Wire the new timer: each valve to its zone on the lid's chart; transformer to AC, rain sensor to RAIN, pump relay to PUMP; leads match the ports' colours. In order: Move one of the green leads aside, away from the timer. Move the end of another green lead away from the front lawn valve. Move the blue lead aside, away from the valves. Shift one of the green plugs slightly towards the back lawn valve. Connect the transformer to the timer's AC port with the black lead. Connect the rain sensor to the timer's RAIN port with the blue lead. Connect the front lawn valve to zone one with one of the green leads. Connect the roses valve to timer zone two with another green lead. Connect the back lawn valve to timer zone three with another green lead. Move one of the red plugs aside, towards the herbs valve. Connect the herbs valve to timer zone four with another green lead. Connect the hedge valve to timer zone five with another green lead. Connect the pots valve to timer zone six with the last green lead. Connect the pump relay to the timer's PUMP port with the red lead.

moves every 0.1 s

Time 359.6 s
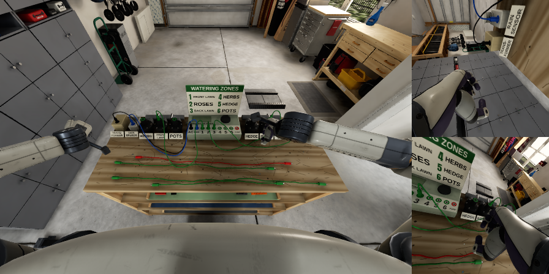C554 R563619335491599504537500593010t517529606i518565607m506543574r490540566l479539560e634569271 L360624337421562500500500400013t518473607i518433608m506456574r490460566l479461559e362557247 E500553

B500536500
B500524500
hold
hold
hold
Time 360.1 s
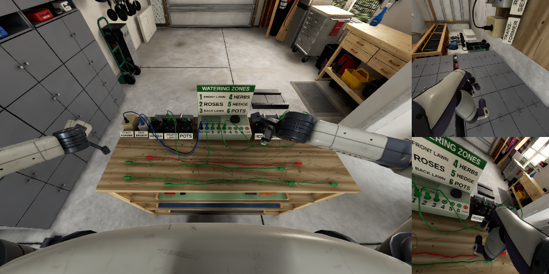C554 R563619335491599504537500593010t517529606i518565607m506543574r490540566l479539560e634569271 L360624337421562500500500400013t518473607i518433608m506456574r490460566l479461559e363557247 E500553

hold
hold
hold
hold
hold
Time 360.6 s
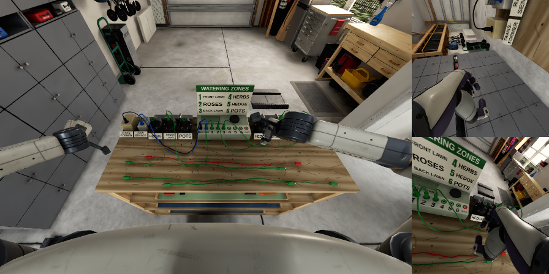C554 R563619335490599504537500593010t517529606i518565607m506543574r490540566l479539560e633569271 L360623337421562500501500400013t518473607i518433608m506456574r490460566l479461559e362557247 E500553

hold
hold
hold
R508502495499498494500 L507502498t500498499i500502499
R518505490498496489500 L516503496500501500500t500493498i501507497m500500498r500499498l500500499
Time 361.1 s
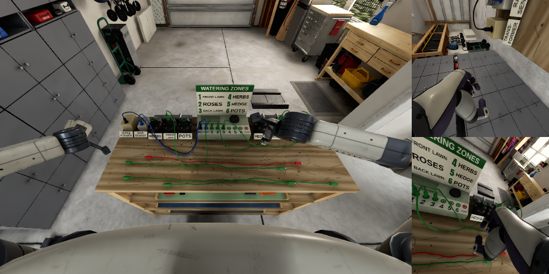C554 R564620334493600503536500593010t517529606i518565607m506543574r490540566l479539560e633568271 L361623336421562499501500400013t518472606i518433608m506456574r490460566l479461559e361557247 E500553

R524507487497495485500 L524504494t500497499i500504499m500501500r500500499l501500500
R525508486496495483500 L528505493500501500500t500492497i501508497m500500498r500500497l500500498
R523509487496495482500 L532507493500502500500t500503501i500498501m500500502r500500501l500500501
R522511488496495482500 L534510492
R521512488496494483500 L535511492500502500500i499495502
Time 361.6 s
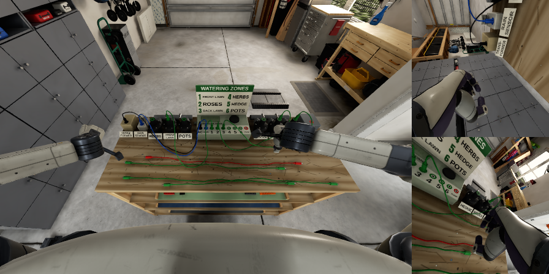C554 R577624328522598498527496596010t517529606i518565607m506543574r490540566l479539560e634568268 L375627333421561502498500400007t518469605i518437607m507456574r490460565l479461559e362559252 E500553

R521514487496494482500 L535512492
R520516488497494482500 L534513492500502500500
R519517489497494483500 L534515492e509510525
R517519490496495483500 L532518492499502500500
R516521491496495482500 L530520493
